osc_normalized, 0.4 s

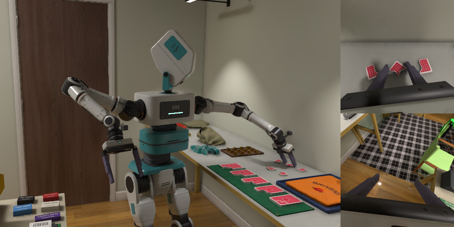R 383 -420 165, 57 0 -82, 0 -100 -1, 128. L 383 751 22, 4 57 -82, 100 -8 0, 63. Base. Camera 1537 -1007 664, -81 56 -17, 57 82 2

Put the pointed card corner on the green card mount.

[0.000, 0.000, 0.000, 0.000, 0.000, 0.000, -0.99, 0.024, -0.109, 0.225, 0.001, 0.001, -0.071, 0.18, 0.000, 0.000, 0.000]
